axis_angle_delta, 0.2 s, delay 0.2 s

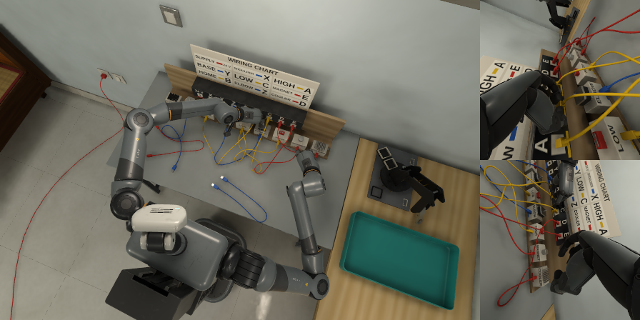R 569 -297 1005, 48 -26 -84, 65 74 14, 16, tips 18 23 107, 26 69 109, 6 44 75, -13 40 67. L 699 -5 952, 56 1 -83, -25 96 -15, 1, tips 17 -32 108, 25 -55 109, 6 -45 63, -14 -43 56. Base. Camera 95 -193 2108, 31 14 -94, 41 -91 0

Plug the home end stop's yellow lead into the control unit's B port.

right position: 0.0 0.0 0.0; thumb: 0.0 -0.1 0.0; index: 0.0 0.0 0.0; middle: 0.0 0.0 0.0; ring: 0.0 0.0 -0.1
left position: 0.2 0.1 0.1; rotation: 0.06 -1.00 -0.01 7.8; gripper: 0.0; thumb: 0.2 -1.0 -0.4; index: -0.1 1.0 -0.6; middle: 0.0 0.0 0.1; ring: 0.0 0.0 0.0
base: 0.0 0.0 0.0
